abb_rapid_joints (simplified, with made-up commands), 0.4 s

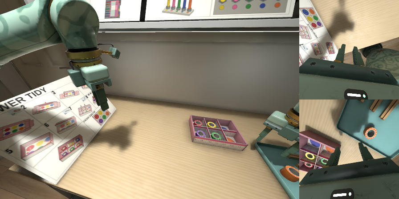R joints 107 66 -84 100 -128 118 42, 527 -381 891, 1 0 -100, -75 -67 -1, 57. L joints 136 50 -87 114 -110 132 -14, 440 213 1056, 1 -1 -100, -56 -83 0, 24. Torso joints 186. Base. Camera 225 18 1237, 82 17 -55, 21 -98 0
T_ROB_R: MoveAbsJ [106.8,66.4,-84.4,99.9,-128.4,117.7,42.2], v10, fine, tool0;
T_ROB_R: g_MoveTo 57.2;
T_ROB_L: MoveAbsJ [135.5,49.6,-86.7,113.6,-110.1,132.0,-14.2], v10, fine, tool0;
T_ROB_L: g_MoveTo 24.0;
Set_torso [186.0];
Set_base [0.0,0.0,0.0];

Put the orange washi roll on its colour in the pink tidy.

T_ROB_R: MoveAbsJ [104.9,77.3,-84.5,104.7,-127.5,115.5,37.3], v200, fine, tool0;
Set_base [0.0,0.1,0.0];
